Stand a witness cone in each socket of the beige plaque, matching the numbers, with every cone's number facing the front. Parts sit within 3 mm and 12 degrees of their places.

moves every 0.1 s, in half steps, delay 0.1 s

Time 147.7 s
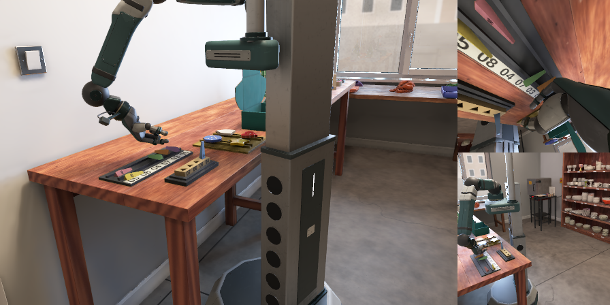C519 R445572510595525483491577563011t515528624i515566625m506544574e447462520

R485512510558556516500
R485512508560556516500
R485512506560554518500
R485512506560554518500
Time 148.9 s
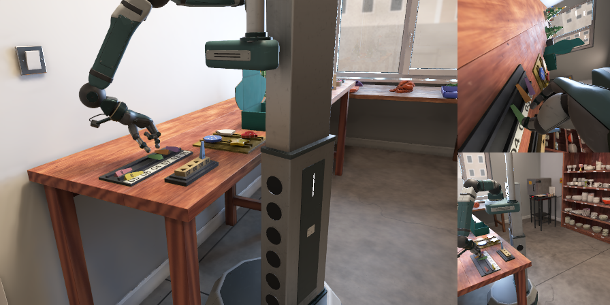C519 R435581514543586473564492576011t515528624i515566625m506544574e447465521

R500500502500500500500
hold
hold
R500506500
R500516500
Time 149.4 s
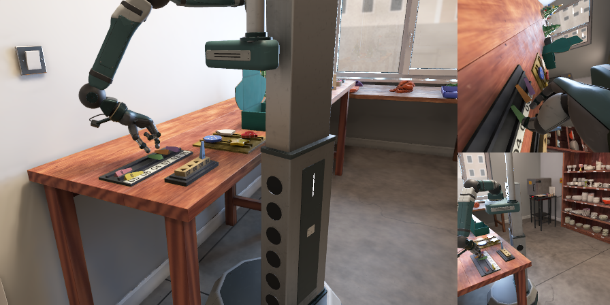C519 R434581514542587473565492575011t515528624i515566625m506544574e447465521

R500524502
R500528502
R500526500500500502500
R502522500
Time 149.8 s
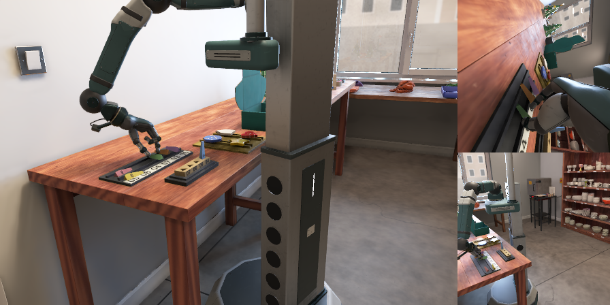C519 R434586514542587473565492575011t515528624i515566625m506544574e446469521

R500514500
hold
R500502502
Rt500504500i500496500
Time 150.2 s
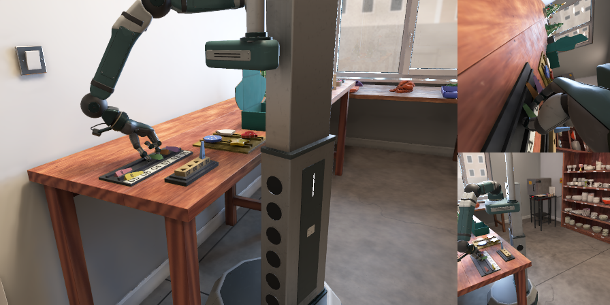C519 R434589514541587473565492575011t515528624i515566625m506544574e446472521

hold
Rt501505500
Rt501504500i500496500
Rt501504500i500496500
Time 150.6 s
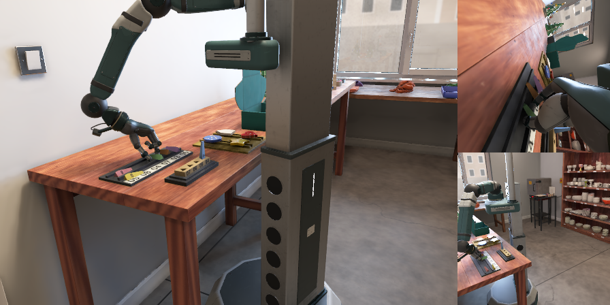C519 R434589515541587473565492575006t514531624i515562625m506544574e446472521

Rt501504500i500496500
Rt501505500i501495500
Rt501502499i500498499m500500499
Rt501502499m500500498
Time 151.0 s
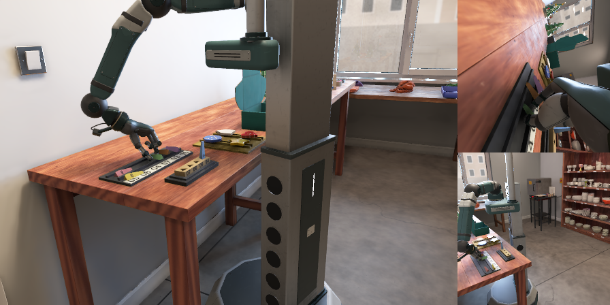C519 R434589515541587473565492575002t514534625i516559626m506544574e446472521

Rm500500497
hold
hold
R500498500
R500494500
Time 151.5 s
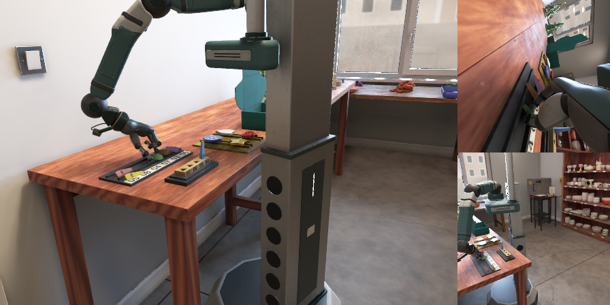C519 R434589515541587473565492575002t514534624i516559625m506544572e446472521

R500482500
R500472500
R502462498494494497500
R506460497483486494500
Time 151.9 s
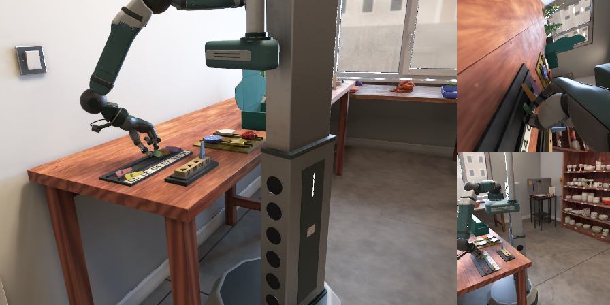C519 R434585514542587473565492576002t515534624i516559625m506544571e446469521

R506462495469474491500
R510468495459464488500
R513476493450456483500
R513484491444450482500
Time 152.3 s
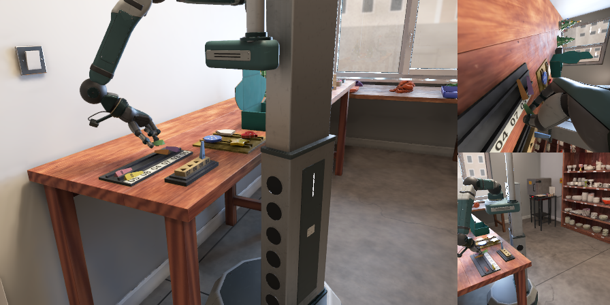C519 R436577513554576463548508587002t515534624i516559625m506544571e447461522

R513486491440446482500
R513486489440444482500
R515486488440444482500
R515488486440442482500
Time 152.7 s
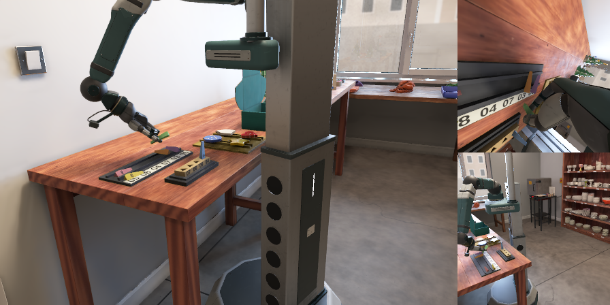C519 R440573510577551462516542589002t515534624i516559625m506544571e447460522

R515488486442442482500
R515488486442442480500
R516490484444442480500
R518494482445442478500
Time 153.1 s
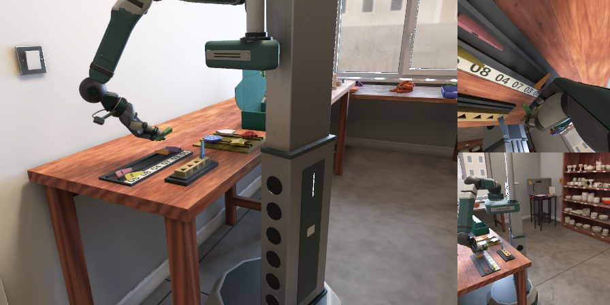C519 R444570508595526482491575566002t515534624i516559625m506544571e448460520

R520498480447440475500
R522502480447440473500
R522504480449440473500
R524506479449440471500
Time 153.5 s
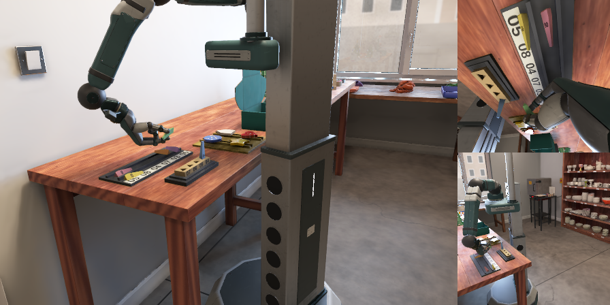C519 R449569505598509519486595527002t515534624i516559625m506544571e450464514

R524504479450440469500
R526504479452440467500
R526504481452440467500
R526502481452440465500
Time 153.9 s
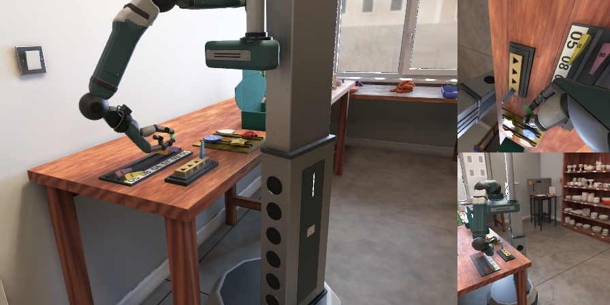C519 R453570502582502557505599490002t515534624i516559625m506544571e453469506

R528500483454442463500
R529500485454442463500
R529500485454442461500
R529500487455442458500
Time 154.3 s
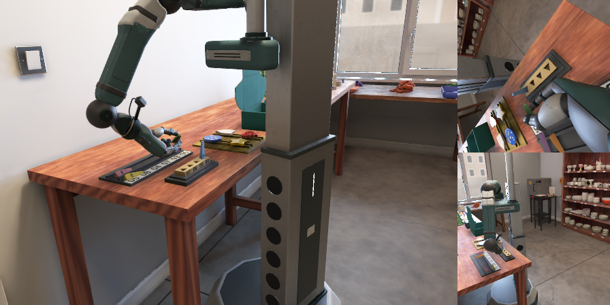C519 R458570499552508585539586468002t515534624i516559625m506544571e458471498

R529500489457444456500
R529498489457444456500
R531500489459446456500
R531502489465450455500
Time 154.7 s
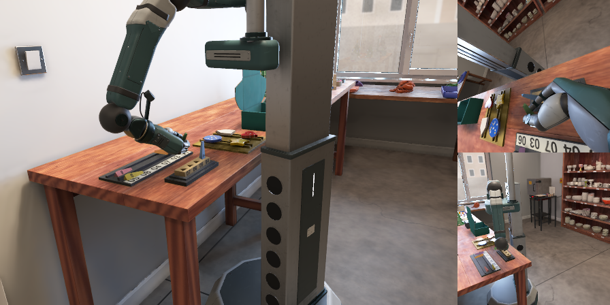C519 R463571497519526595575558469002t515534624i516559625m506544571e464470491

R533506488472454459500
R533508486476458460500
R533508486480464466500
R527508489487472471500
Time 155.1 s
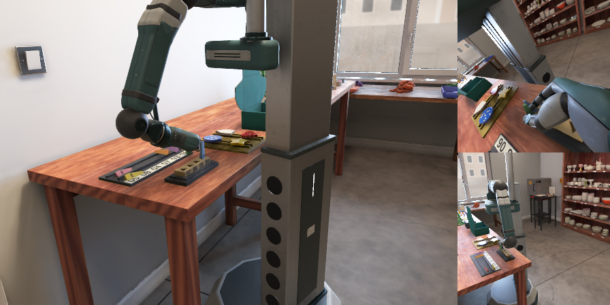C519 R469573494499542591595528488002t515534624i516559625m506544571e471470484

R519508492492480479500
R512506495495488486500
R506502499497494492500
hold
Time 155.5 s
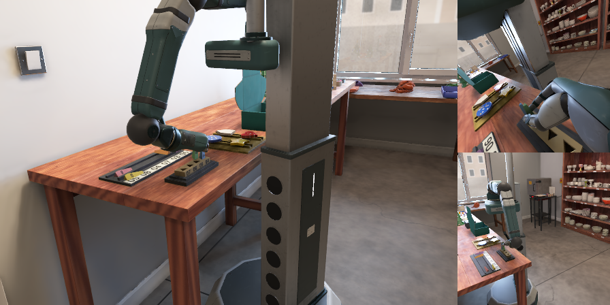C519 R472574492493548587599514500002t515534624i516559625m506544571e475472480

hold
hold
R502502500498498500500
R502506500496498498500
R502510500496498498500
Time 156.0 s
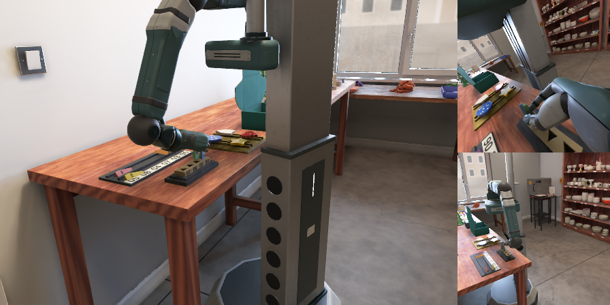C519 R473575492493549587599513501002t515534624i516559625m506544571e475472480

R500512500498498498500
R500510500
R500508500
hold
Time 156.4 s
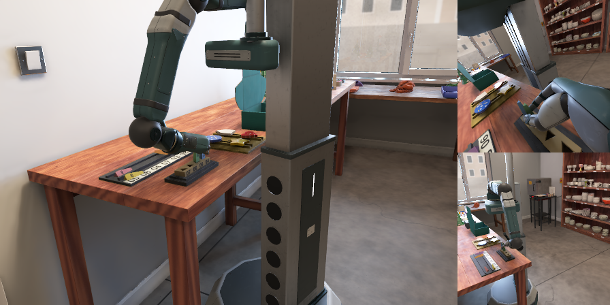C519 R473577492492550586599512502002t515534624i516559625m506544571e475473480

hold
hold
R500504502
R500508502
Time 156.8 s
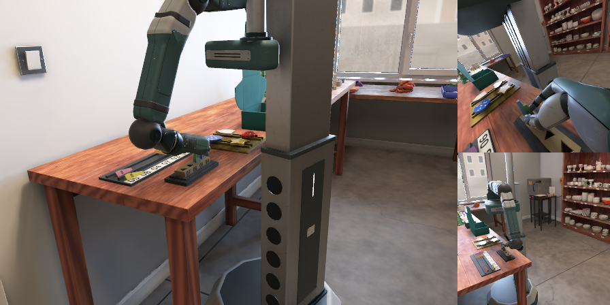C519 R473577492492550586599512502002t515534624i516559625m506544571e475474480

R500510500
R500510500t499502500m500500499
Rt500501500i500499500
Rt500499500i500501500m500500501
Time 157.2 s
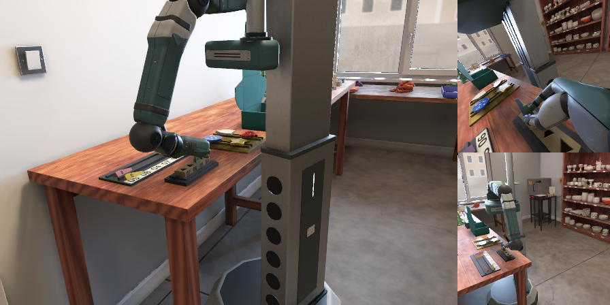C519 R473579492492550586599512502003t515534624i516559625m506544571e475476480

R500500500t501497500i500503500m500500501
Rt500495500i499505500
hold
Rt500497500m500500501
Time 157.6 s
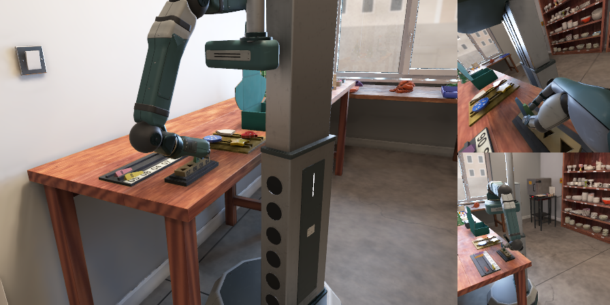C519 R473579492492550586599512502008t515530625i515562625m506544572e475476480

Ri500502500
Ri500502500m500500502
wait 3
R500496496t500488500i500512500
R501492492500498500500t500476500i500524500
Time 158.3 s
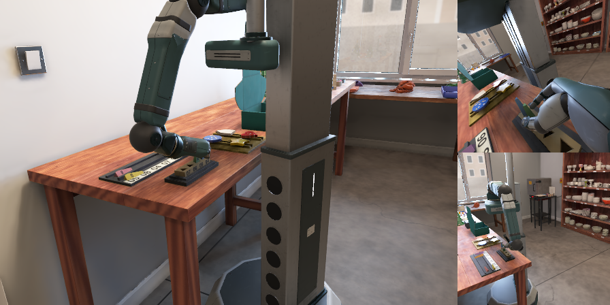C519 R473579492492550586599512502012t515528625i515566625m506544574e475476480

R498486484498498504500t500476500i500523500
R494482479495500509500
R483478476490506519500
R473480475483512530500
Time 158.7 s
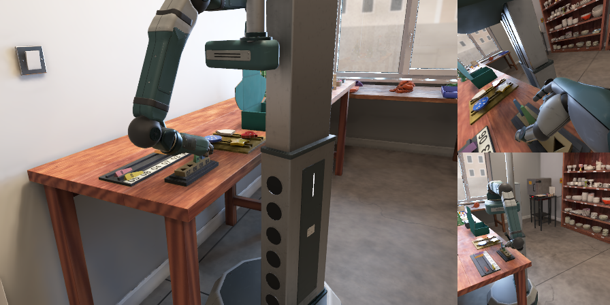C519 R472577489490551585599515502047t515505625i515589625m506544574e476473479

R462484480478522541500
R452488485473528547500
R447492492471534549500
R447496496469538550500
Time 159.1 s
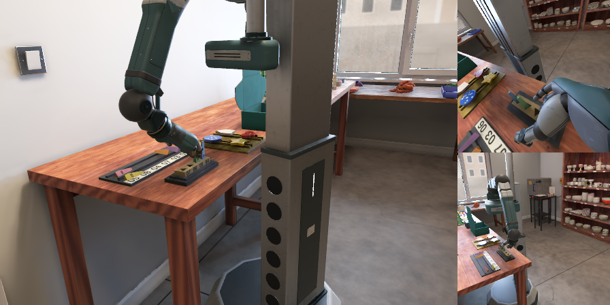C519 R463574483486562577588544481050t515502625i515590625m506544574e474459482

R448498500469538550500
R448498500469540548500
R446498502467542546500
R446500504467542546500
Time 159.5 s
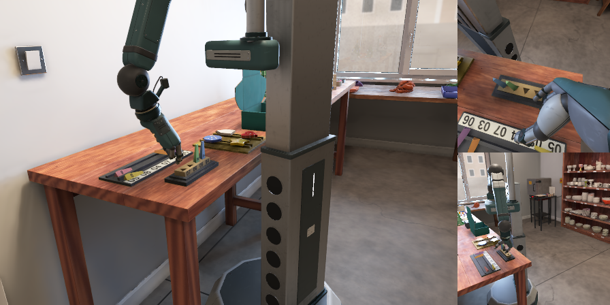C519 R452574483484572567559562448050t515502625i515590625m506544574e472444491

R447500508464542544500
R447500510464542542500
R447498510464542542500
R447500510462542540500
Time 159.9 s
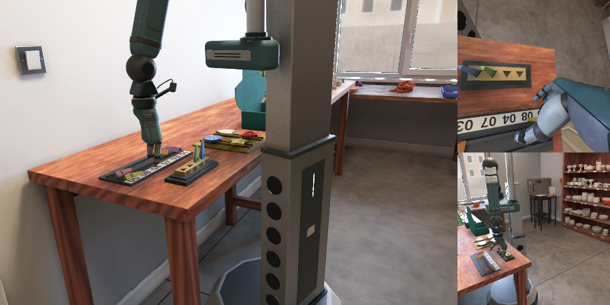C519 R441574484479581554519558421050t515502625i515590625m506544574e470435499

R447502512460542540500
R445504514460540538500
R447508514460538536500
R449516511459534534500
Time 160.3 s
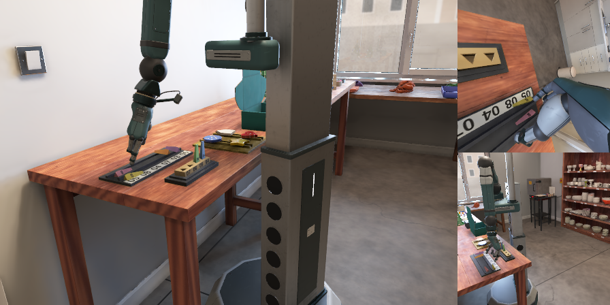C519 R429575486470587538480533408050t515502625i515590625m506544574e467432505

R455522509465528532500
R460522506470520525500
R472520503480514518500
R482516500485508512500
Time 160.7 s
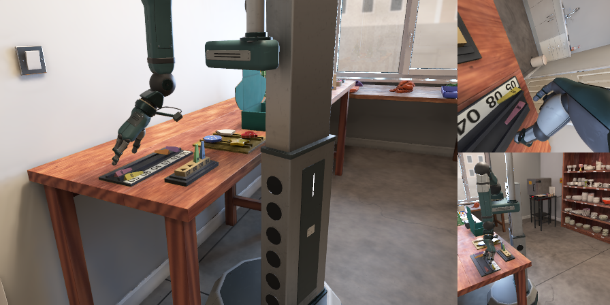C519 R420579487458588524458505409050t515502625i515590625m506544574e460441507

R492508501493504507500
hold
R500500500
hold
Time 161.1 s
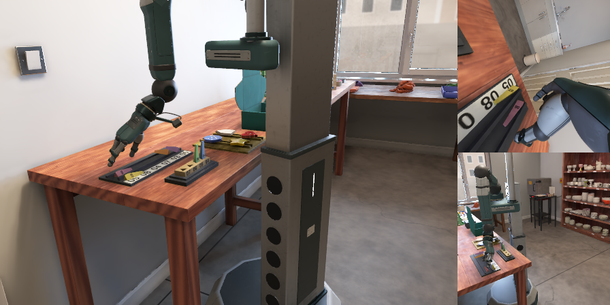C519 R418580487455587521456499410050t515502625i515590625m506544574e458445507

R500502500
R502510500
R502520500498500502500
R502528500
R502530500498500502500
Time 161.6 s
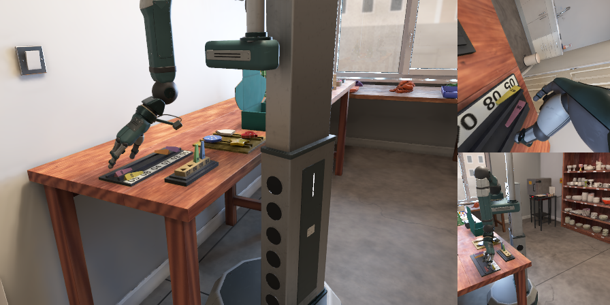C519 R418582486455587521456499410050t515502625i515590625m506544574e458447506

R502528500
R502522500
R500514500
R500508500
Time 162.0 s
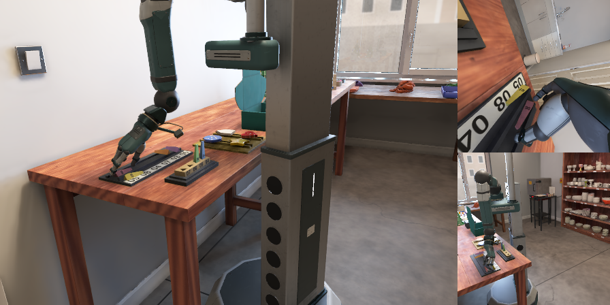C519 R419588486454587520456498410050t515502625i515590625m506544574e456453505

hold
hold
hold
Rt501504500i500495500
Rt500504500
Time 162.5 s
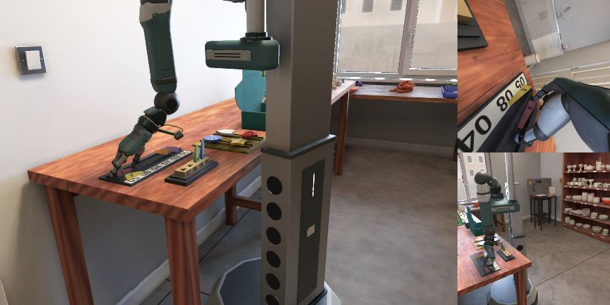C519 R418589486454587520456498410050t515502625i515590625m506544574e456454505

Ri500495500
Rt501504500i500495500
Rt501504500i500495500
Rt501504500i500495500
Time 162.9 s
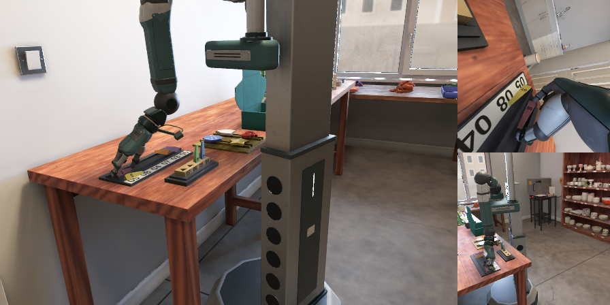C519 R418589486454587520456498410043t514506624i515584625m506544574e456454505

Rt501501500i500499500
Rt501503500i500496500m500499498
Rm500500497
Rt500504500m500500497
Rt500505500m500500497
Ri500496500m500500497
hold
Rt501504500
R500496500
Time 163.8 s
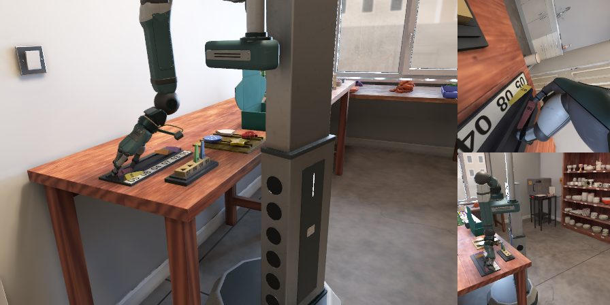C519 R418589486454587520456498410041t514507624i515582625m506544569e456454505

R500486500
R500476502
R494468505498504498500
R481464508495512492500
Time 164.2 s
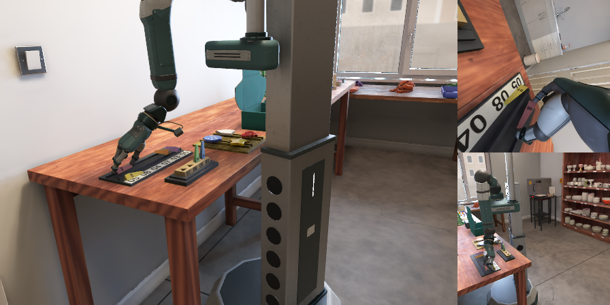C519 R418586487454587520456498410041t515507624i515582625m506544569e457452506

R463468514491522487500
R446476520486532481500
R434482527484540478500
R429486534481542476500
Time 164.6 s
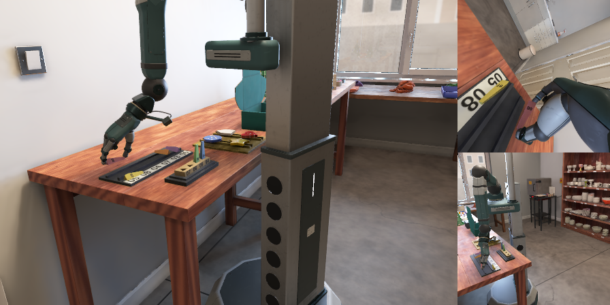C519 R410580490467592520440496420041t515507624i515582625m506544569e456445510

R429488536482544478500t499504500i501496500
R432490537484542480500
R443490534486536483500
R461492526491526489500
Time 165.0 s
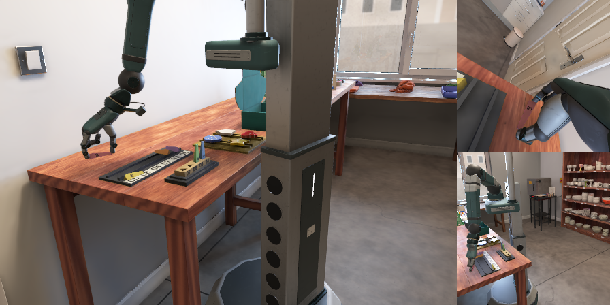C519 R397578496488598515418499442041t514507624i515582625m506544569e453443518

R478496516493516495500
hold
hold
hold
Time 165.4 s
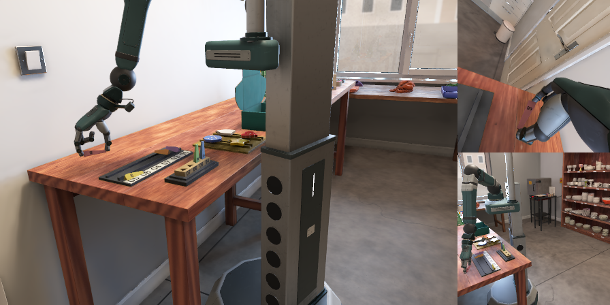C519 R393577499493599512413500451041t514507624i515582626m506544569e452444522

B498500498
B494500492
B486500482
R502498500 B478501471
R502498502 B471501461
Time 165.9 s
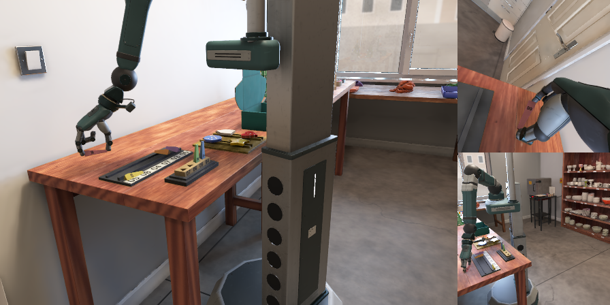C519 R394578500493599512412500452041t514507624i515582626m506544569e454444522

B465501454
B458502447
R500500500 B452503438
B447503431
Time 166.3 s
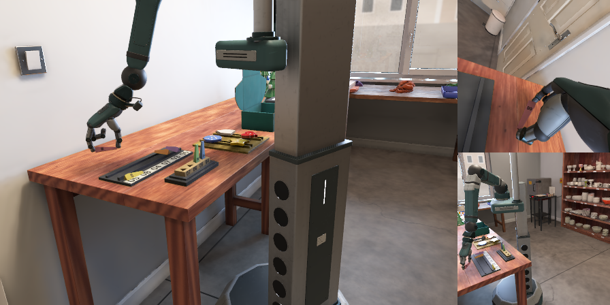C519 R400577509495599513407500464041t514507624i515582626m506544569e462443522

R501500502 B443504427
B439504422
B437505418
B435505416
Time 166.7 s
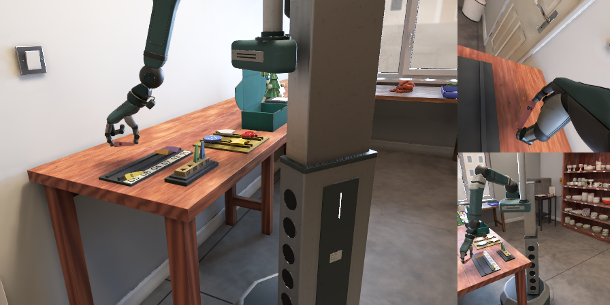C519 R412577521498599514401500484041t514507624i515582626m506544569e475444521

B434505415
B434505417
B435505416
B437505418
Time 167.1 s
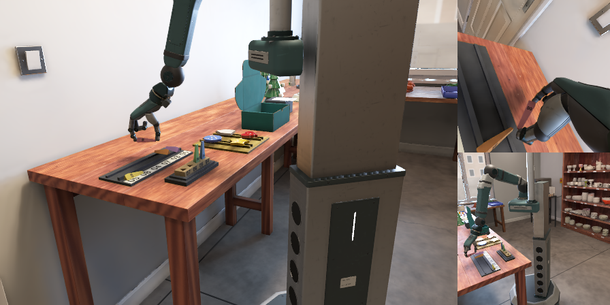C519 R428577530501599514400500509041t514507624i515582626m506544569e489444515

B440505422
B444505428
B447504434
B452503441
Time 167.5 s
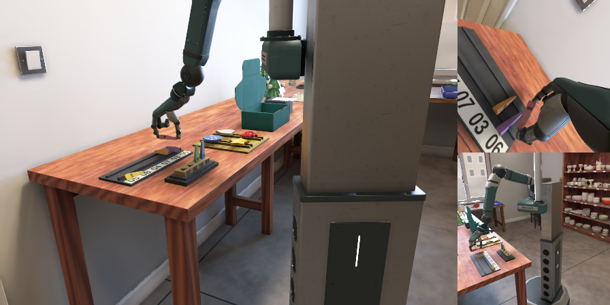C519 R446577536504599513405500532041t514507624i515582626m506544569e502444507

B458503448
R499500502 B465503454
R499500502498500499500 B471502464
B479502475
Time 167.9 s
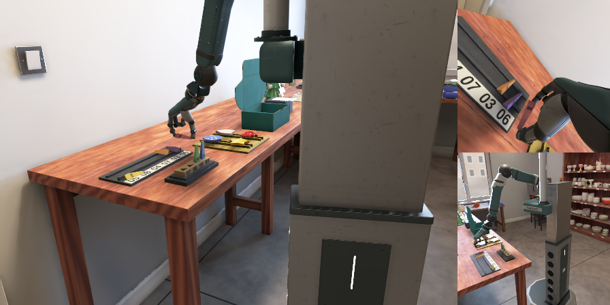C519 R458577537507599513412500547041t514507624i515582626m506544569e509444499

Rt501504501 B486501484
R500500500 B493501492
B492501497
R500500500 B482501498
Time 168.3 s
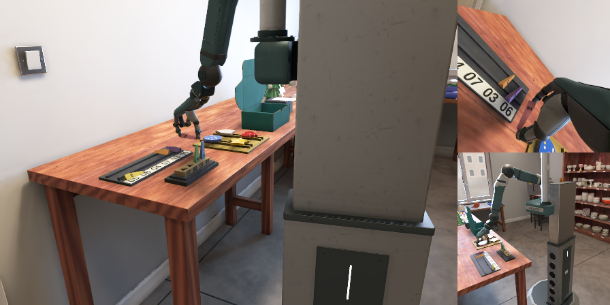C519 R462577536508599512414501551041t515507625i515582626m506544569e510443496

B467501499
B453501504
B444500506
B439500506
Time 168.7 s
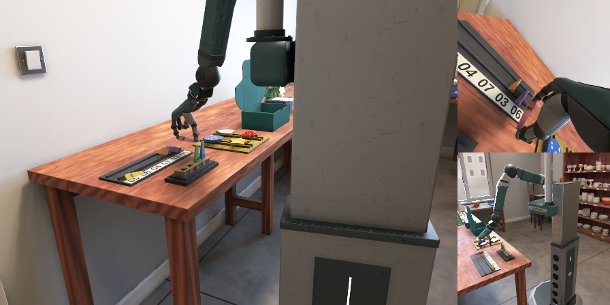C519 R460577526508599511415501552041t515507625i515582626m506544569e508443485

B440500506
B446500505
B456500506
B469499506
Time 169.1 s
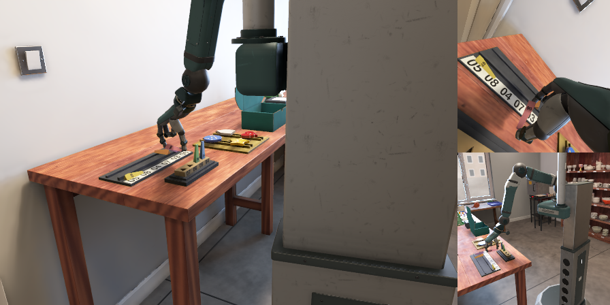C519 R453577502508599512415501552041t515507625i515582626m506544569e501443462

B485499505
hold
hold
hold
